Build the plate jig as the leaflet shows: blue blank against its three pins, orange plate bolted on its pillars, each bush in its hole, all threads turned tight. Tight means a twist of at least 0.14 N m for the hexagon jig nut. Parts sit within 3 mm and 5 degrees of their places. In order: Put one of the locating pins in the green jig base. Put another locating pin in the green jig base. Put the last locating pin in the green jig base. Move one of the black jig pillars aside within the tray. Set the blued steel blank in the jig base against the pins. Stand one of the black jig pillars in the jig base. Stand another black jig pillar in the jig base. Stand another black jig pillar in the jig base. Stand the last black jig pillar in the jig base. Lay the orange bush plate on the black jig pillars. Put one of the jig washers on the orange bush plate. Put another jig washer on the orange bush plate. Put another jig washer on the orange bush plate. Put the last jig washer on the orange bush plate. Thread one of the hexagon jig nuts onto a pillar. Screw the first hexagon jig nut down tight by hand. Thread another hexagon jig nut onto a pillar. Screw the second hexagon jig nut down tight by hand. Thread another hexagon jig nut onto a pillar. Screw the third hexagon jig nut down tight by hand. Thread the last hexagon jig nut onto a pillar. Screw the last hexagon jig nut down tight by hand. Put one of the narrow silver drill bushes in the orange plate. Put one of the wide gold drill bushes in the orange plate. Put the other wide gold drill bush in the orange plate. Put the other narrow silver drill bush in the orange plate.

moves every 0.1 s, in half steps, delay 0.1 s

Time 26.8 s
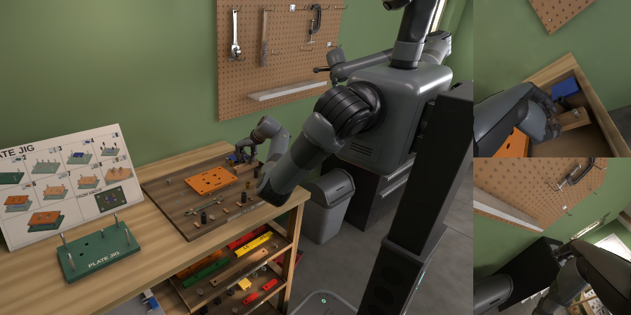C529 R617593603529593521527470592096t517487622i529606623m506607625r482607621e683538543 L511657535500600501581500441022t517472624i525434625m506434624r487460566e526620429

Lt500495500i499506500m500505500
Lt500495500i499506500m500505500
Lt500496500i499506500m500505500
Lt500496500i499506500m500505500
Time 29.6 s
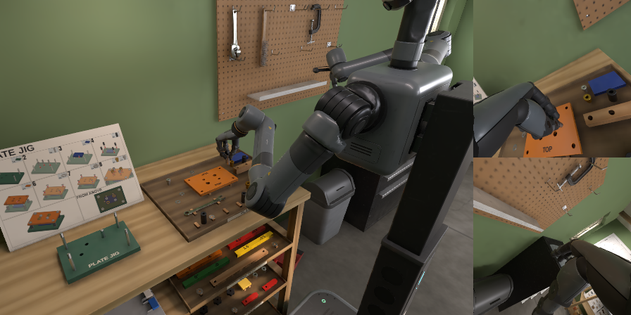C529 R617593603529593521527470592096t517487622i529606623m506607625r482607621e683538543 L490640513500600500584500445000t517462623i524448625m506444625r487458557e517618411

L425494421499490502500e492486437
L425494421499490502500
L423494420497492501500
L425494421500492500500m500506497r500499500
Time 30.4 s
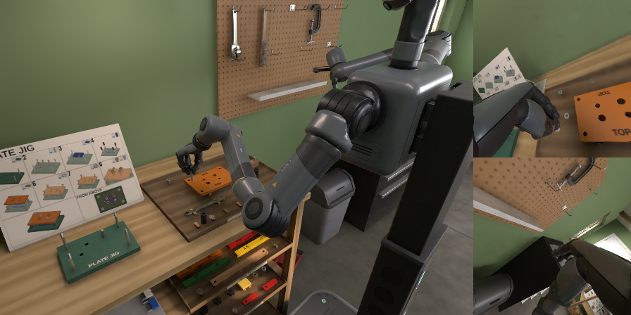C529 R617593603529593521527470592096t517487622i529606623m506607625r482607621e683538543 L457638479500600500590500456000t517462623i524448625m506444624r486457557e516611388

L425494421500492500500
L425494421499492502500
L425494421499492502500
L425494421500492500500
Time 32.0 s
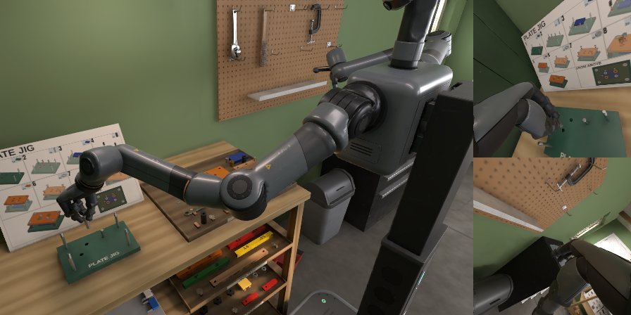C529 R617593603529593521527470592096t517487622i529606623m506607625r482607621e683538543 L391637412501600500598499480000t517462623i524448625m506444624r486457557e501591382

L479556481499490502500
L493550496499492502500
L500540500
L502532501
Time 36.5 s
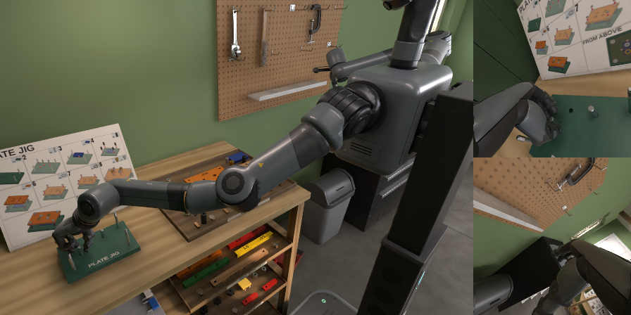C529 R617593603529593521527470592096t517487622i529606623m506607625r482607621e683538543 L386659408497600501599503487022t517472623i525434624m506434624r487460564e500596392

hold
hold
L500482500
L502460501
L507438504
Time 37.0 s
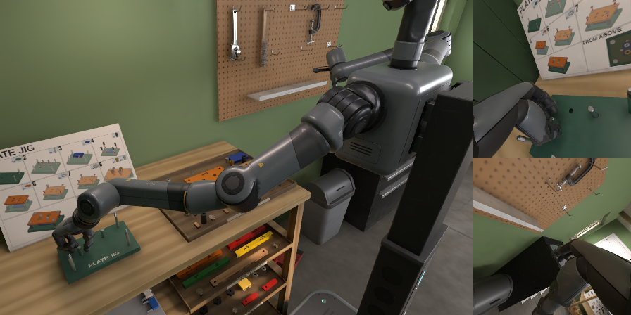C529 R617593603529593521527470592096t517487622i529606623m506607625r482607621e683538543 L386658408497600501599503487022t517472623i525434624m506434624r487460566e500596391

L517430514
L536436536500506500500
L558452558500514500500
L570476571498516499500e534514460
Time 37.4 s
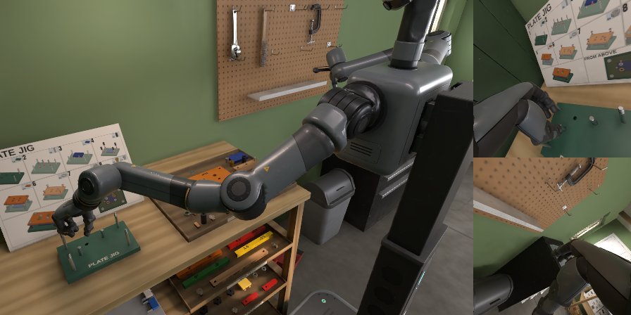C529 R617593603529593521527470592096t517487622i529606623m506607625r482607621e683538543 L390644411496600502599504485022t517472623i525434624m506434624r487460566e503595383

L574494576499516497500e532516471
L577504580499518497500e531518479
L575506579501518498500
L576508577501518498500
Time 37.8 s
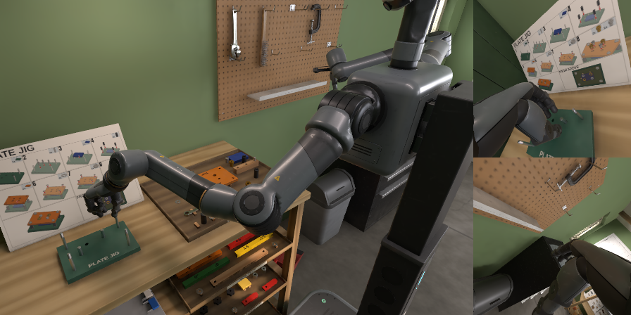C529 R617593603529593521527470592096t517487622i529606623m506607625r482607621e683538543 L406641427497600501596504474022t517472623i525434624m506434624r487460566e510599376

L576506577499516497500
L576506577499516497500
L574506576501516498500
L576506577500518500500
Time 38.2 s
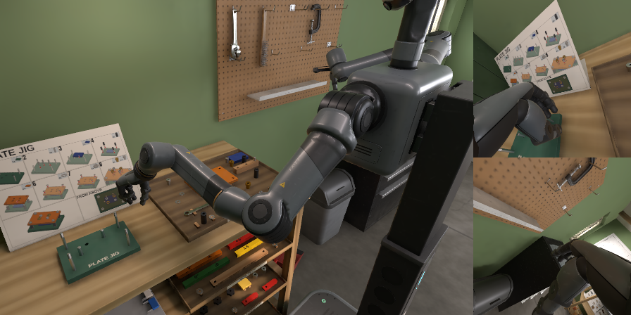C529 R617593603529593521527470592096t517487622i529606623m506607625r482607621e683538543 L422642443497600501593503462022t517472623i525434624m506434624r487460566e515603375

L574506576498516499500
L574506576499516497500
L573504578501516498500
L572504577500516500500
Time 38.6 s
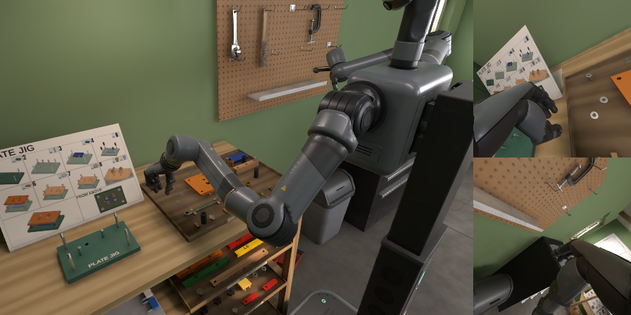C529 R617593603529593521527470592096t517487622i529606623m506607625r482607621e683538543 L439643460498600501587502451022t517472623i525434624m506434624r487460566e518607377

L574504576500518500500
L574504576501518498500e496512524
L576506577499516497500
L573506575498516499500
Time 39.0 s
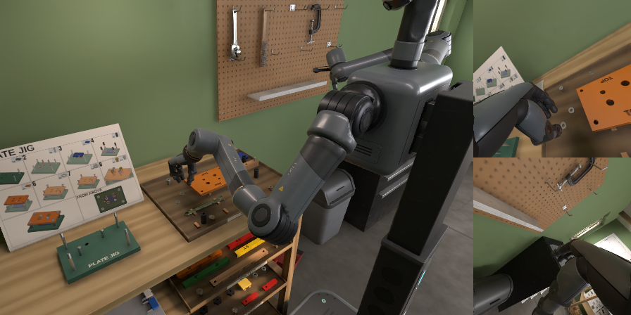C529 R617593603529593521527470592096t517487622i529606623m506607625r482607621e683538543 L455644476498600502580502440022t517472623i525434624m506434624r487460566e518610382

L574506576500516500500
L574504576501516498500
L574504576501516498500
L573504578500516500500
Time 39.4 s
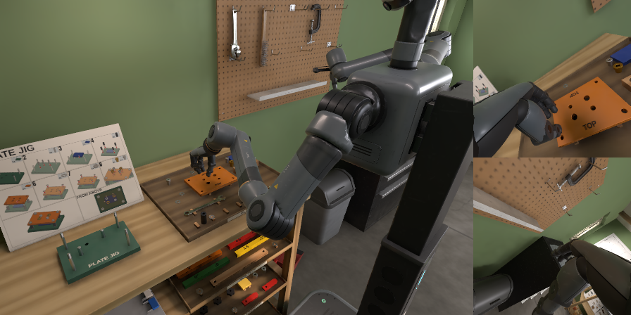C529 R617593603529593521527470592096t517487622i529606623m506607625r482607621e683538543 L471645492499600501573502431022t517472623i525434624m506434624r487460566e518614390

L573506578500516500500
L574506576499516497500
L574504576499518497500
L574504576500516500500
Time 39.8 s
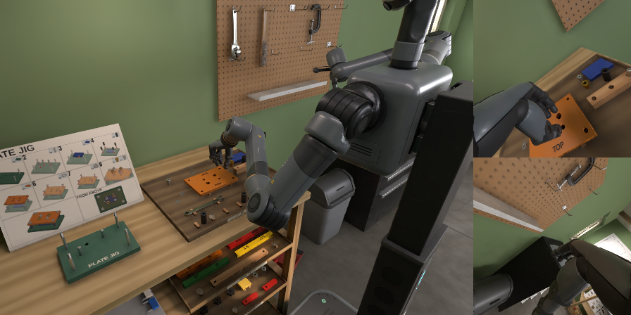C529 R617593603529593522527470592096t517487622i529606623m506607625r482607621e683538543 L488646509499600501564501423022t517472623i525434624m506434624r487460566e518618402

L574504576500516500500
L576504577501516498500
L573504575501516498500e504498563
L565506568500516500500
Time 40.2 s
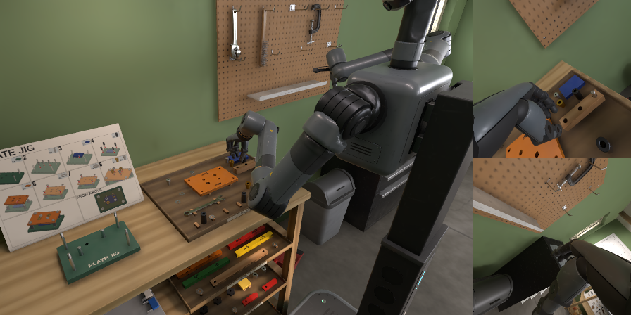C529 R617593603529593522527470592096t517487622i529606623m506607625r482607621e683538543 L504647525499600500554501416022t517472623i525434624m506434624r487460566e520619416

L556506557500518500500
L547506546501518498500
L536506536501516498500
L526508527501516498500
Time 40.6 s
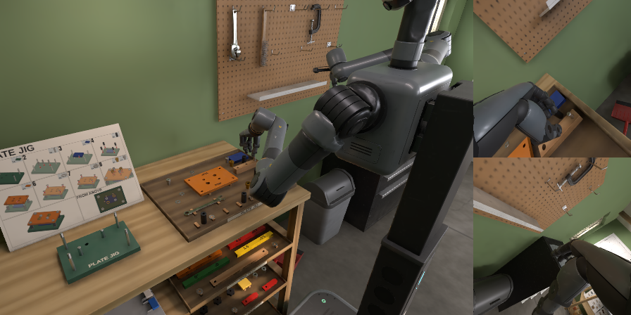C529 R617593603529593521527470592096t517487622i529606623m506607625r482607621e683538543 L517648538500600500543500410022t517472623i525434624m506434624r487460566e521618427

L517510518501514498500
L509512508500510500500
L503510502
L500506500
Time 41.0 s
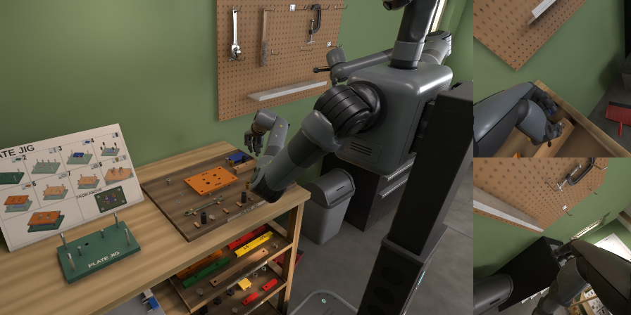C529 R617593603529593521527470592096t517487622i529606623m506607625r482607621e683538543 L521651542500600500534500406022t517472623i525434624m506434624r487460566e521618430

L498504499
hold
hold
L500500500
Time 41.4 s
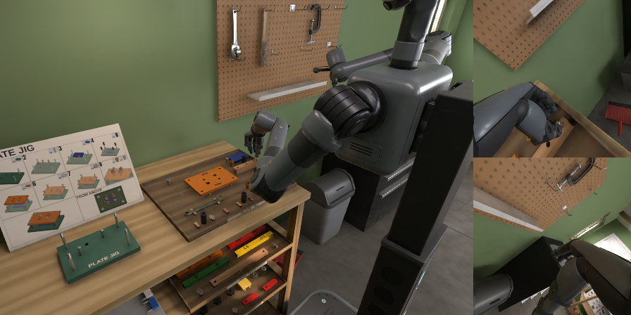C529 R617593603529593521527470592096t517487622i529606623m506607625r482607621e683538543 L521652542500600500533500406022t517472623i525434624m506434624r487460566e521618430

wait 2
L501508498
L499516497
L499522497
L498522496
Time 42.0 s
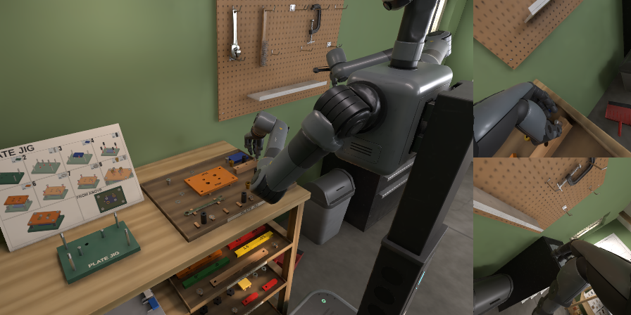C529 R617593603529593521527470592096t517487622i529606623m506607625r482607621e683538543 L521654542500600500533500406022t517472623i525434624m506434624r487460566e522618429

L499516497
L498510499
hold
L500502500
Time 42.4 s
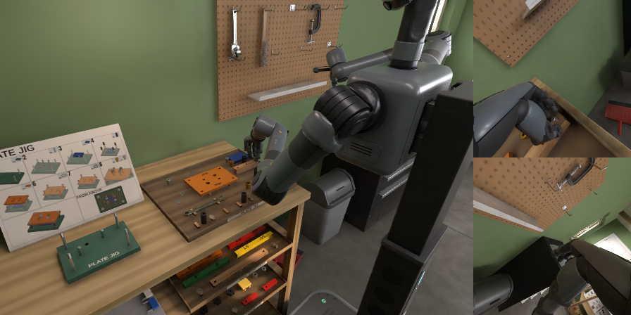C529 R617593603529593521527470592096t517487622i529606623m506607625r482607621e683538543 L520657542500600500533500406022t517472623i525434624m506434624r487460566e522619429

Lt500498500i500502500m500502500
Lt500496500i500504500m500504500
Lm500504500
Lt500497500i500504500m500504500
Lt500497500i500504500m500504500
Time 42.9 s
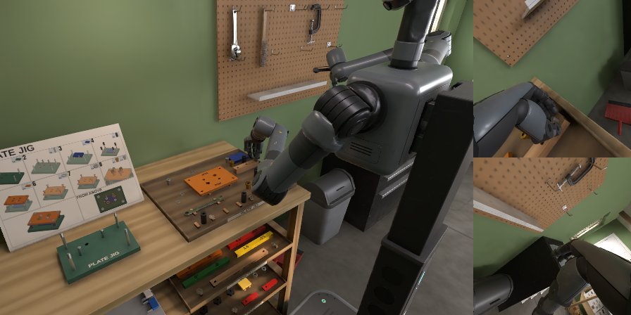C529 R617593603529593521527470592096t517487622i529606623m506607625r482607621e683538543 L521657542500600500533500406016t517469623i525437624m506438624r487460566e522619429

Lt500497500i500504500m500504500
Lt500497500i500504500m500505500
Lt500497500i500504500m500505500
Lt500497500i500505500m500505500
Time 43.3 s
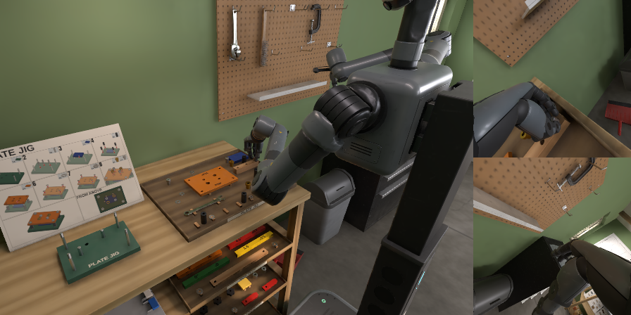C529 R617593603529593521527470592096t517487622i529606623m506607625r482607621e683538543 L521657542500600500533500406007t517466623i525442624m506443624r487460566e522619429

Lt500496500i500505500m500504500
Lt500499500i500501500m500500499
Lt500495498i500501499m500501499r500500499
Lt501491497i500503498m500503498r500500497
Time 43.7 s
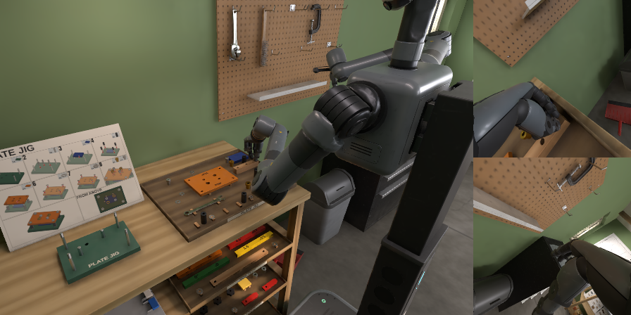C529 R617593603529593521527470592096t517487622i529606623m506607625r482607621e683538543 L521657542500600500533500406003t517465624i524445625m506446625r487460566e522619429

Lt501490497i500505498m500504498
Li500506498m500505498r500500497
Lr500500497
Lr500500497
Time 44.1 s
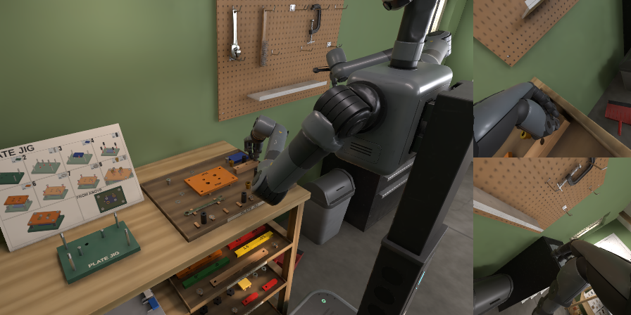C529 R617593603529593521527470592096t517487622i529606623m506607625r482607621e683538543 L521657542500600500533500406000t517462623i524444625m506447624r487460563e522619429

Lm500503499r500500497
hold
L500498500r500499498
L500486500
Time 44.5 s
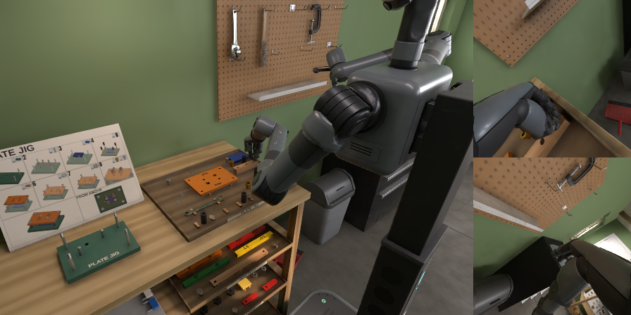C529 R617593603529593521527470592096t517487622i529606623m506607625r482607621e683538543 L521657542500600500533500406000t517462623i524444625m506448624r487460559e522619429

L498472499
L494456494r500499498
L487446487
L468450469
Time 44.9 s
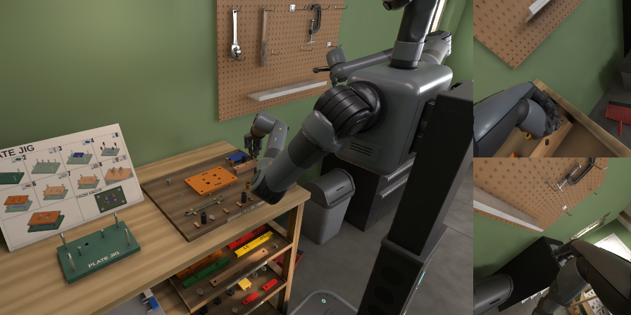C529 R617593603529593521527470592096t517487622i529606623m506607625r482607621e683538543 L520652541500600500533500406000t517462623i524444625m506448624r487459558e521618429

L448460451
L433474434500494500500e472492441
L425482426500488500500e476492431
L421490423500486500500e483492431
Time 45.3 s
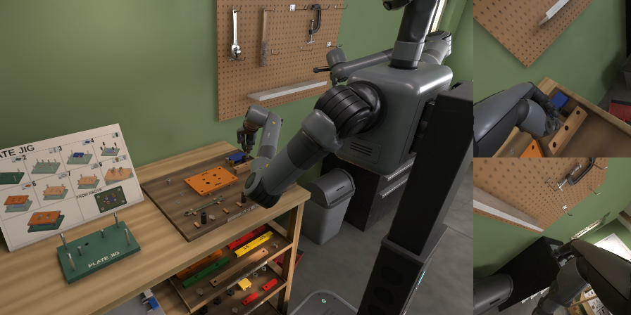C529 R617593603529593521527471592096t517487622i529606623m506607625r482607621e683538543 L510643532500600501535501406000t517462623i524444625m506448624r487458556e516616421

L418494424500486500500
L418496424500486500500
L420494422500484500500
L421494423499484502500
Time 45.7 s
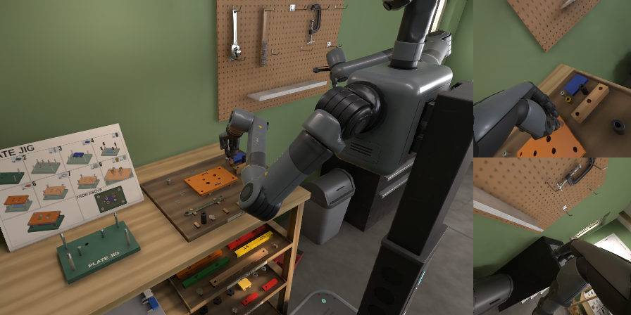C529 R617593603529593521527470592096t517487622i529606623m506607625r482607621e683538543 L492641516500600501545501411000t517462623i524444625m506448624r487458556e513615406

L420494422499484502500
L418494424500486500500
L418494424498486499500
L420494425497484501500
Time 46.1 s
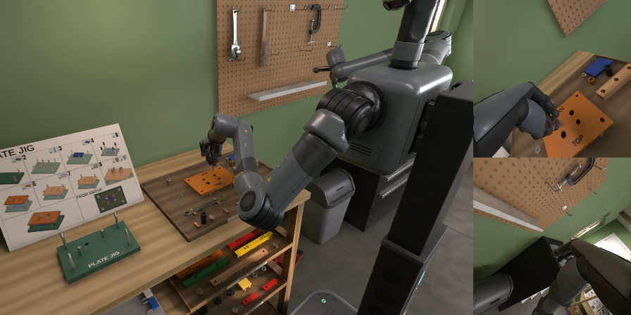C529 R617593603529593521527470592096t517487622i529606623m506607625r482607621e683538543 L475640499500600501555501416000t517462623i524444625m506448624r487458556e513611393

L420494422499484502500
L420494422500486500500
L421494423500486500500
L420494425499484502500e494476469
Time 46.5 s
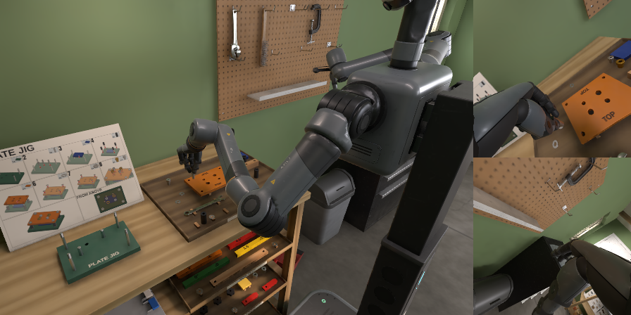C529 R617593603529593521527470592096t517487622i529606623m506607625r482607621e683538543 L457639483500600501564500423000t517462623i524444625m506448624r487458556e513607384

L418494424499484502500
L418492424500486500500
L421494423500486500500
L420494422499484502500
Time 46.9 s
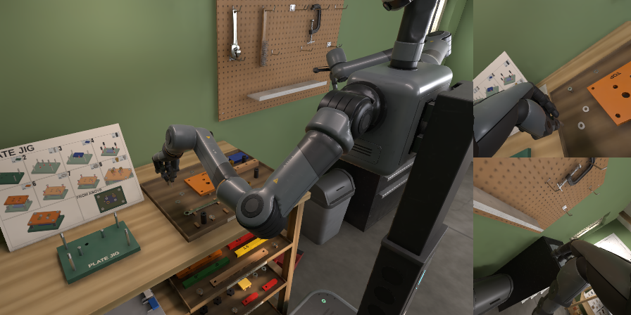C529 R617593603529593521527470592096t517487622i529606623m506607625r482607621e683538543 L440638466500600500572500431000t517462623i524444625m506448624r487458556e512602378

L420494425499484502500
L418492424500484500500
L420492425500484500500
L420494425499486502500
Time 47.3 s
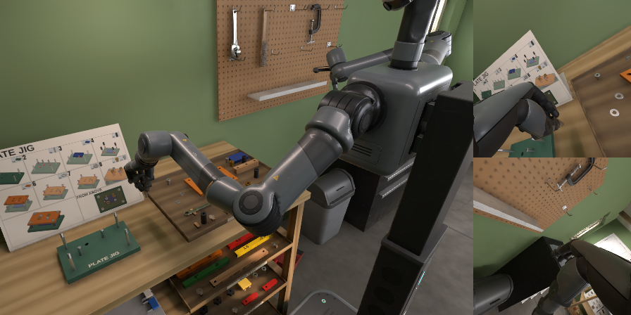C529 R617593603529593521527470592096t517487622i529606623m506607625r482607621e683538543 L422637450500600500580500439000t517462623i524444625m506448624r487458556e509598377

L418494424499486502500
L420494425500484500500
L420494422502484501500
L420504425501486503500
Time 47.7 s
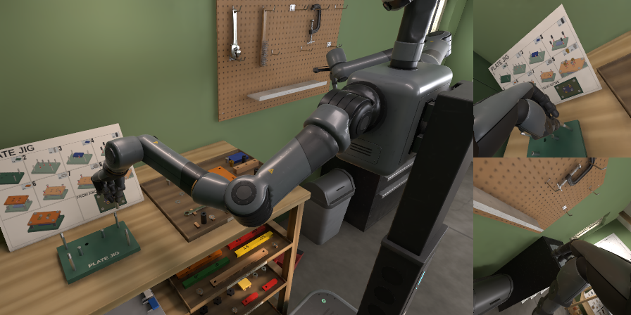C529 R617593603529593521527470592096t517487622i529606623m506607625r482607621e683538543 L404636434500600500586500449000t517462623i524444625m506448624r487458556e504594379

L423514427499484502500
L440534443499484502500
L457548459499484502500
L477554480499486502500i499507498m500502499r500499500
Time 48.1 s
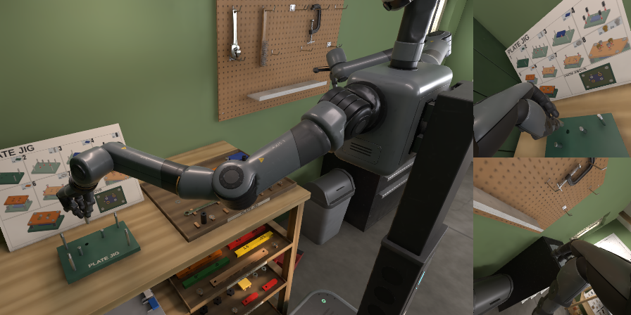C529 R617592603529593522527470592096t517487622i529606623m506607625r482607621e683538543 L388639419500600501591500459000t517462623i524444625m506448624r487458556e497589388

L492550494499486502500
L500542500
L502532501499496502500
L499522502
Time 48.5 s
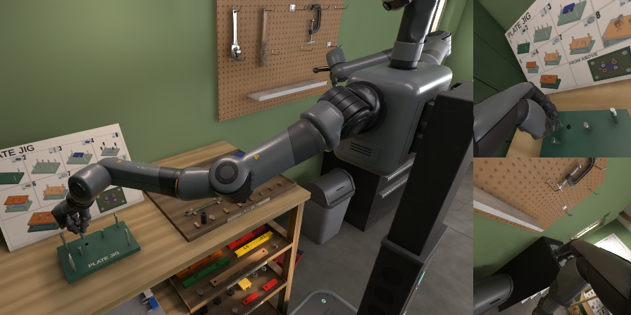C529 R617593603529593521527470592096t517487622i529606623m506607625r482607621e683538543 L385649416500600500594501467000t517462623i524445625m506448624r486457556e496591394

L499516502
L502508501
L503504499
L500502500
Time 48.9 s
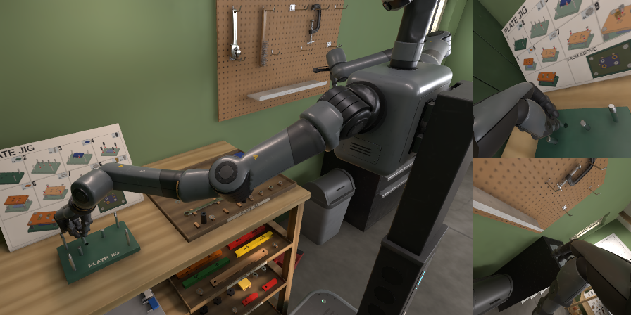C529 R617593603529593521527470592096t517487622i529606623m506607625r482607621e683538543 L385653416499600500595501468000t517462623i524445625m506448624r486457556e496592395

hold
hold
hold
hold
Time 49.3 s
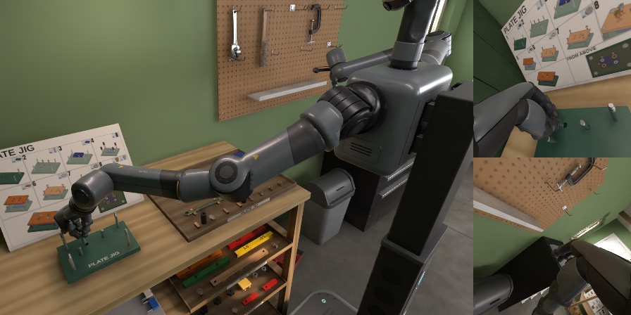C529 R617593603529593521527470592096t517487622i529606623m506607625r482607621e683538543 L385653416499600500595501468000t517462623i524445625m506448624r486457556e496592396

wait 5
L503502499502500501500
L506504502502500504500
L506506502502500504500
L504504501502500504500
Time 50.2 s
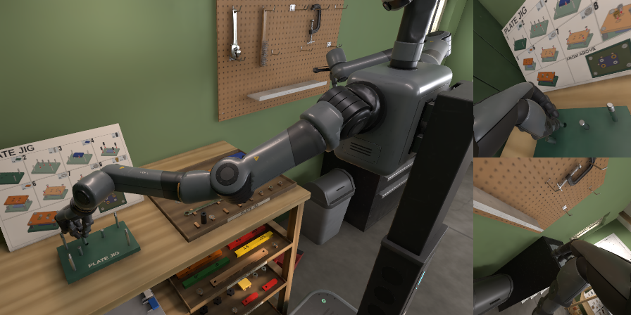C529 R617593603529593521527470592096t517487622i529606623m506607625r482607621e683538543 L386654416498600501595502468000t517462623i524445625m506448624r486457556e497593394

L503502499502500504500
L502502501
L502506501
L500510500
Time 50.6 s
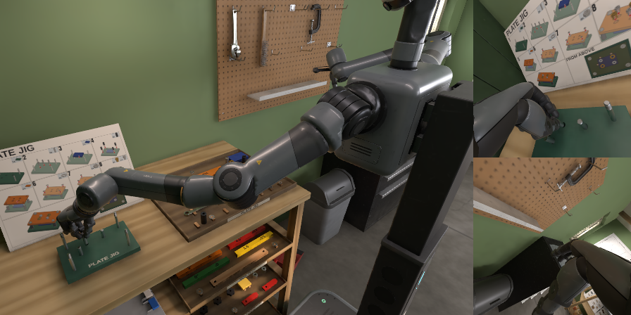C529 R617593603529593521527470592096t517487622i529606623m506607625r482607621e683538543 L386654417495600502594505468000t517462623i524445625m506448624r486457556e498594392

L500512500
L501512498
L501510498
L500508500
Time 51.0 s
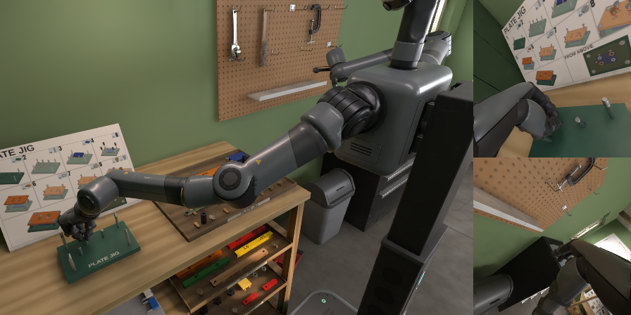C529 R617593603529593521527470592096t517487622i529606623m506607625r482607621e683538543 L386657417495600502594505468000t517462623i524445625m506448624r486457556e498594394

L500510500
L500508500
hold
L501502498
